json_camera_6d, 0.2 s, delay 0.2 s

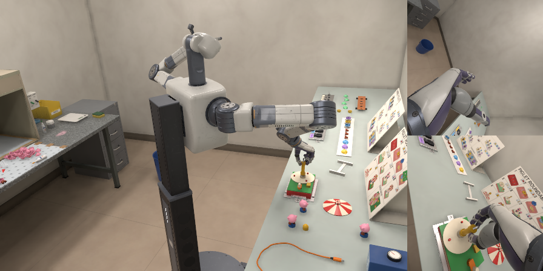R 488 132 1682, 8 91 41, 95 -19 24, 18, tips 15 31 124, 24 65 125, 6 63 125, -10 40 66, -22 39 59. L 62 -527 1924, 84 -31 44, 45 -3 -89, 96, tips 15 12 123, 21 -106 124, 4 -106 125, -13 -107 122, -28 -104 102. Base. Camera 990, -8 -91 -42
{"right": {"position": [0.488, 0.132, 1.682], "rotation": [-0.297, -0.374, 0.879, 0.951, -0.195, 0.239], "gripper": 0.018, "thumb": [0.015, 0.031, 0.124], "index": [0.024, 0.065, 0.125], "middle": [0.006, 0.063, 0.125], "ring": [-0.010, 0.040, 0.066], "little": [-0.022, 0.039, 0.059]}, "left": {"position": [0.062, -0.527, 1.924], "rotation": [-0.290, -0.950, -0.118, 0.453, -0.027, -0.891], "gripper": 0.096, "thumb": [0.015, 0.012, 0.123], "index": [0.021, -0.106, 0.124], "middle": [0.004, -0.106, 0.125], "ring": [-0.013, -0.107, 0.122], "little": [-0.028, -0.104, 0.102]}, "base": [0.000, 0.000, 0.000]}

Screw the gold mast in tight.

{"right": {"position": [0.488, 0.131, 1.683], "rotation": [-0.010, -0.418, 0.908, 0.997, -0.077, -0.024], "gripper": 0.000, "thumb": [0.018, 0.058, 0.113], "index": [0.022, 0.050, 0.120], "middle": [0.005, 0.049, 0.119], "ring": [-0.010, 0.040, 0.061], "little": [-0.020, 0.039, 0.056]}, "left": {"position": [0.061, -0.527, 1.925], "rotation": [-0.291, -0.950, -0.118, 0.454, -0.028, -0.891], "gripper": 0.096, "thumb": [0.015, 0.012, 0.123], "index": [0.021, -0.106, 0.124], "middle": [0.004, -0.106, 0.125], "ring": [-0.013, -0.107, 0.122], "little": [-0.028, -0.104, 0.102]}, "base": [0.000, 0.000, 0.000]}
